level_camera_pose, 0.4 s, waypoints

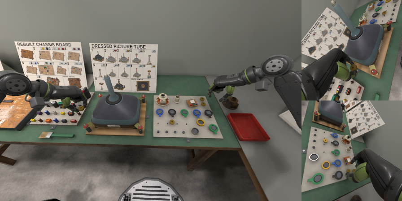R 311 384 378, 0 100 0, -80 0 60, 21, tips 15 22 125, 15 72 126, 6 43 74, -10 41 66, -22 39 60. L -319 400 328, 0 100 0, -67 0 -75, 11, tips 15 -28 124, 15 -62 125, 7 -45 63, -10 -42 56, -22 -42 51. Base. Head 2 47. Camera 523, 0 73 68, 100 0 0
R578596345500600500420500560021t500500500i500500500m500500500r500500500l500500500 L420600332500600500433500425011t500500500i500500500m500500500r500500500l500500500 B500500500 E500500

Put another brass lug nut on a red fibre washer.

R580611368500600501415500553021l500500499 L423600362500600501433500425000t502485496i502514495
